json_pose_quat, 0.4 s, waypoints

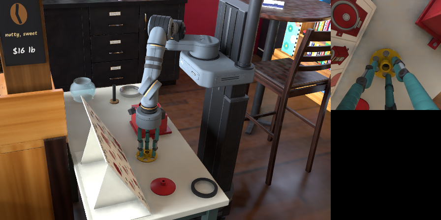R 434 294 25, 0 0 -100, -27 -96 0, 43. Camera 845 1410 920, -34 -79 -50, -93 36 6
{"arm": {"position": [0.434, 0.294, 0.025], "rotation": [0.002, 0.990, -0.138, -0.001], "gripper": 0.043}}

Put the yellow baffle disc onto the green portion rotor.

{"arm": {"rotation": [0.002, 0.990, -0.138, 0.000], "gripper": 0.019}}
